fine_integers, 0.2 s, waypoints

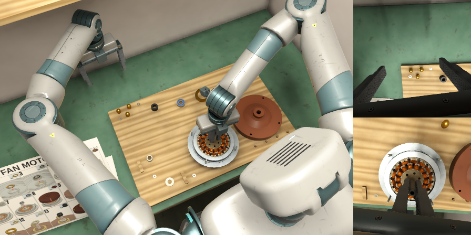R 386 -66 93, 0 0 -100, -7 -100 0, 15. L 747 201 178, 0 0 -100, 11 -99 0, 128. Base. Camera 21 214 1128, 42 -16 -89, -41 -91 -3
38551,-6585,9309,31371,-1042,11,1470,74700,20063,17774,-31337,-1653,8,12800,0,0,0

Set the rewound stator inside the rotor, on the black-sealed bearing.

38457,-6618,9264,31369,-1042,-5,3370,74686,20070,17786,-31342,-1651,6,12800,-1,-3,2
